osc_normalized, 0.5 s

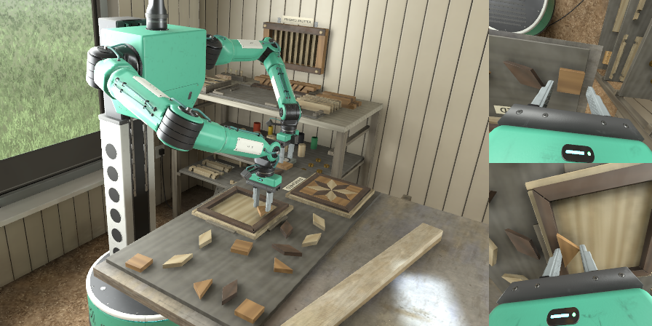R 525 4 786, 0 0 -100, -100 0 0, 37. L 368 455 779, 0 0 -100, 5 100 0, 66. Base. Camera 1193 -1166 1511, -50 78 -39, 83 56 5

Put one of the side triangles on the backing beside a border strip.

[0.000, 0.003, -0.047, -0.004, 0.021, -0.014, 0.43, -0.001, -0.002, -0.003, 0.000, 0.000, 0.000, -0.21, 0.000, 0.000, 0.000]
